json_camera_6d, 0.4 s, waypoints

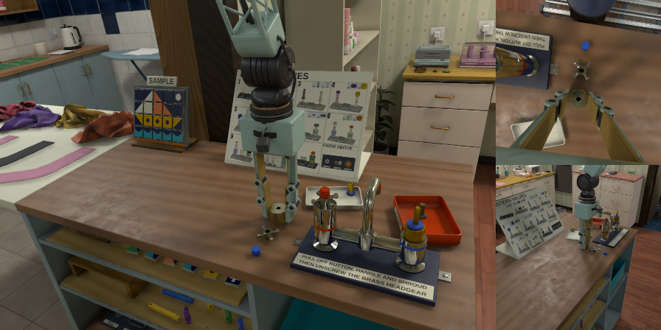R 73 104 883, 10 88 46, -88 -14 45, 44. Camera 1399, -10 -88 -46
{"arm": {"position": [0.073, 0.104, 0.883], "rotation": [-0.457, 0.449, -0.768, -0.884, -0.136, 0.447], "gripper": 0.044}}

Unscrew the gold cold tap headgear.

{"arm": {"position": [0.074, 0.103, 0.882], "rotation": [-0.457, 0.449, -0.767, -0.884, -0.134, 0.448], "gripper": 0.065}}
